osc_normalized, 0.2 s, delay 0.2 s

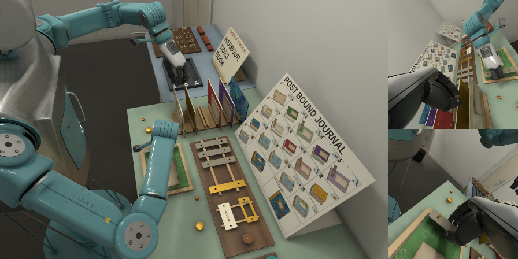R 399 -31 46, -1 3 -100, 3 100 3, 20, tips 15 28 124, 21 62 126, 4 64 125. L 493 111 208, 0 0 -100, -57 82 0, 6, tips 15 -36 125, 21 -57 125, 4 -57 125. Base. Camera 368 -622 781, 17 65 -74, 97 -25 1

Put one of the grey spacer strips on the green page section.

[0.002, 0.000, -0.017, 0.000, 0.000, 0.000, 0.89, -0.006, -0.047, 0.014, 0.003, 0.043, 0.013, -0.001, 0.020, 0.006, 0.000, 0.000, 0.000, 0.000, 0.000, 0.000, 0.88, 0.000, 0.000, 0.000, 0.000, 0.000, 0.000, 0.000, 0.000, 0.000, 0.000, 0.000, 0.000]
